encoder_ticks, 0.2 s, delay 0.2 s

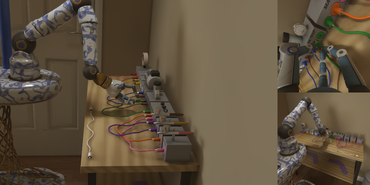R joints 1 47 -27 126 -39 -56 -150, 595 -117 60, 81 6 -59, -59 -2 -81, 14, tips 0 -32 146, 6 0 144, -8 1 144. Torso joints 532. Base. Camera 421 -1585 660, 13 93 -35, 99 -11 6
2057,2583,1737,3479,1605,1406,338,14,0,-32,146,6,0,144,-8,1,144,532,0,0,2048

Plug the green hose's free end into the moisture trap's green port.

2043,2610,1745,3459,1648,1434,342,25,0,-32,146,-16,-2,131,13,-4,131,532,0,0,2048
